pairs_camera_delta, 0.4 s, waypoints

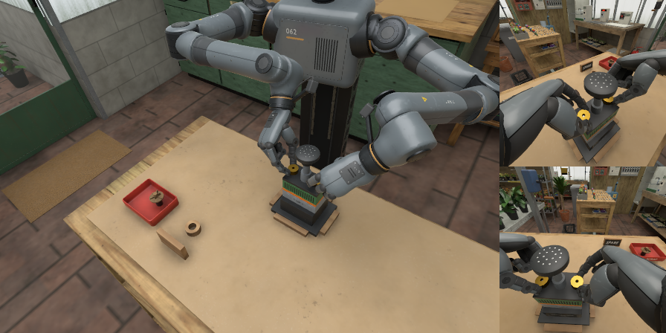R 98 -2 770, 46 83 31, -79 54 -28, 3, tips 12 35 121, 25 63 124, 6 45 63, -14 43 56. L 163 35 729, -15 23 96, 83 -51 25, 6, tips 17 -30 123, 25 -62 124, 6 -44 64, -13 -42 57. Base. Camera 1575, -8 -69 -72

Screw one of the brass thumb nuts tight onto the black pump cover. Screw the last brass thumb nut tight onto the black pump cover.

R: position x=+1 y=+1 z=-1 rotation rx=+0.0 ry=+0.2 rz=+0.3 grip=-3 thumb thumb_x=+12 thumb_y=+24 thumb_z=-10 index index_x=-2 index_y=-28 index_z=-14 middle middle_x=+0 middle_y=+0 middle_z=+0 ring ring_x=+0 ring_y=+0 ring_z=+0 | L: position x=+1 y=+1 z=-1 rotation rx=-0.1 ry=+0.3 rz=+0.4 grip=-6 thumb thumb_x=+4 thumb_y=-31 thumb_z=-13 index index_x=-2 index_y=+27 index_z=-14 middle middle_x=+0 middle_y=+0 middle_z=+0 ring ring_x=+0 ring_y=+0 ring_z=+0 | base forward=+0 left=+0 turn_left=+0.0
